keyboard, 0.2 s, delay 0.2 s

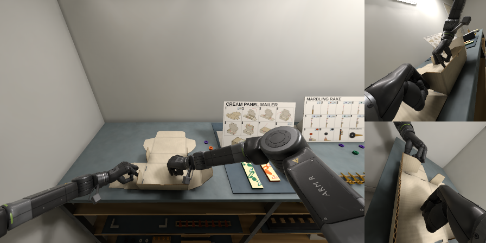R -51 636 439, -19 98 10, -86 -22 45, 0, tips 21 44 80, 17 47 124, 6 44 74, -10 40 66, -22 39 60. L -218 614 410, 57 78 25, -55 59 -59, 0, tips 21 -44 80, 17 -47 124, 6 -43 75, -10 -40 66, -22 -39 60. Base. Head 0 35. Camera 651, 0 57 82, 100 0 0

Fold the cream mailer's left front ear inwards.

R> index 0 -1 -1 L> d18 f4 s6 k6 e5 j3
